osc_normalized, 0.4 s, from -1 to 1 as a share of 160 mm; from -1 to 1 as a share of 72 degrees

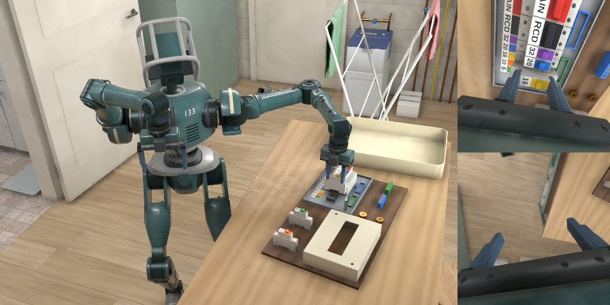R 485 -12 347, 0 0 -100, 0 100 0, 110. L 276 572 102, 0 0 -100, 57 82 0, 44. Base. Camera 1746 149 1173, -85 2 -53, 6 100 -5

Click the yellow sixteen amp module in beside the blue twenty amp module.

[0.000, 0.000, 0.000, 0.000, 0.000, 0.000, -1.00, -0.014, 0.013, -0.066, 0.005, 0.005, 0.000, 0.40, 0.000, 0.000, 0.000]
